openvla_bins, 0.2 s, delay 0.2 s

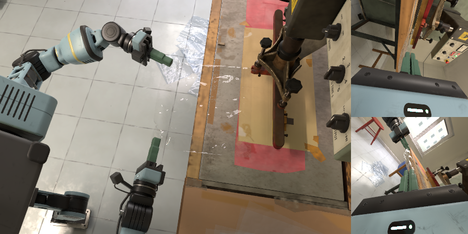R -56 73 890, 21 -88 42, 35 -34 -87, 2. L -23 -179 1007, 87 46 -17, 5 -43 -90, 2. Camera 1599, -2 -44 -90

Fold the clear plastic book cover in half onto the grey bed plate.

127 129 127 128 124 129 1 127 129 127 128 126 130 0
